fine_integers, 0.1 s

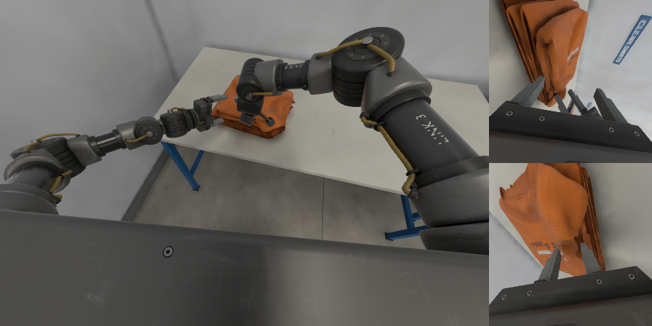R 657 23 121, 60 0 -80, -75 35 -56, 38. L 641 143 150, 73 -61 -31, 24 -20 95, 95. Base. Head 5 60. Camera 117 6 641, 50 4 -87, 9 -100 0
65726,2280,12127,-14638,21171,-4891,3809,64070,14322,14975,17522,8096,5909,9498,0,0,0,878,10462

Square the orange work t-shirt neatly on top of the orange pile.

64976,2225,12825,-14641,21176,-4902,3809,64064,14357,15015,17518,8097,5913,9497,1,0,0,866,10461
